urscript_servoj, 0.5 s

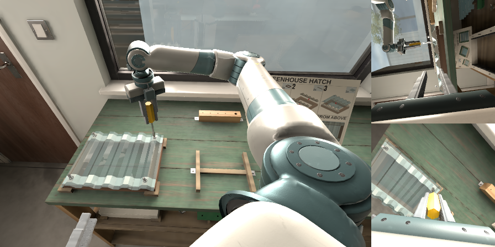R joints 78 54 -73 108 85 -99 -114, 576 -325 171, 0 0 -100, -24 -97 0, 28. L joints -12 32 -34 126 -137 7 -114, 440 29 68, 67 -74 1, 0 0 -100, 40. Torso joints 716. Base. Head -45 44. Camera 112 -59 645, 51 -51 -70, -71 -71 0
servoj([1.3545, 0.9437, -1.2680, 1.8821, 1.4833, -1.7264, -1.9847]) # right
rq_move(199) # right
servoj([-0.2133, 0.5597, -0.6021, 2.2039, -2.3991, 0.1150, -1.9964]) # left
rq_move(175) # left
set_torso([0.716])
set_base([0.000, 0.000, 0.0000])
set_head([-0.7863, 0.7678])

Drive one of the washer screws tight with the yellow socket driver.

servoj([1.3411, 0.9455, -1.2746, 1.8804, 1.4727, -1.7112, -2.3042]) # right
rq_move(255) # right
servoj([-0.2126, 0.5597, -0.6027, 2.2028, -2.3988, 0.1146, -1.9965]) # left
